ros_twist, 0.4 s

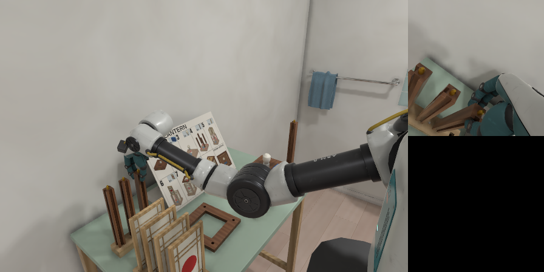R 699 -186 234, 0 -1 -100, 99 -16 0, 16, tips 16 31 124, 24 62 125, 6 61 125, -10 41 61, -21 40 55. Base. Camera 123 332 714, 48 -77 -43, -86 -51 -4

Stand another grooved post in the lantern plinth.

twist: {linear: {x: -0.024, y: -0.036, z: 0.082}, angular: {x: 0.00, y: 0.00, z: 0.00}}
gripper: {position: 0.001}
thumb: {thumb_x: 0.000, thumb_y: -0.004, thumb_z: 0.003}
index: {index_x: -0.001, index_y: 0.002, index_z: 0.001}
middle: {middle_x: 0.000, middle_y: 0.003, middle_z: 0.001}
ring: {ring_x: 0.000, ring_y: 0.002, ring_z: -0.010}
little: {little_x: -0.001, little_y: 0.003, little_z: -0.006}
cmd_vel: {linear: {x: 0.000, y: 0.000}, angular: {z: 0.000}}
